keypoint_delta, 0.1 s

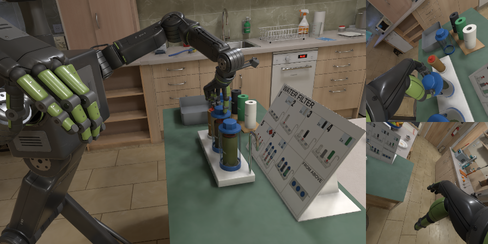R -178 133 308, 0 100 0, 98 0 -19, 96, tips 15 -12 123, 21 106 124, 4 106 125, -13 107 122, -28 104 102. L 107 381 920, 1 100 0, 38 -1 -92, 39, tips 15 -18 124, 24 -72 125, 6 -73 125, -10 -42 56, -22 -42 51. Base. Camera 595, -4 42 91, 100 9 0

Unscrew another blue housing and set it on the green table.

R499500500501500500501500500 L501500501501499494498499503t500502500i500498500m499499500r500500500l501500500 B500500500
